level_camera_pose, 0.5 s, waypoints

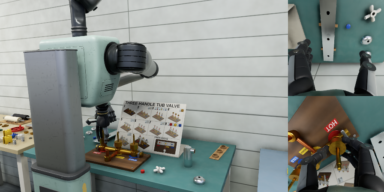R -246 465 1299, -1 100 3, -47 -4 88, 40, tips 0 -26 145, 23 24 146, 0 32 148, -23 21 145. L -286 410 1570, 0 100 1, -85 0 53, 126, tips 0 76 145, 23 -73 146, 0 -74 147, -23 -75 147. Base. Camera 545, -1 17 99, 100 4 0
R439616575499600503453496588040t500500500i500500500m500500500r500500500 L429603642500600501415500553126t500500500i500500500m500500500r500500500 B500500500

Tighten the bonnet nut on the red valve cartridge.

R439616575497600501407497536049t500494500i500507500m500506500r500506501 Lt500499501m500500501
